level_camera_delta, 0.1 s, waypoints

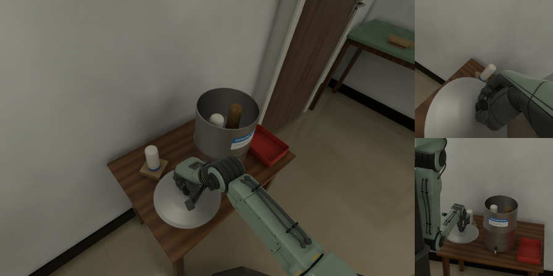R -16 660 357, 0 100 -1, -63 1 78, 22, tips 20 36 148, 31 78 149, 7 77 149, -14 52 68. Base. Camera 1434, 5 74 67, 100 -7 0

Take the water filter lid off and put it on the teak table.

R500550501501506501486t504534487i497482494m500483493r500500500 B500500500
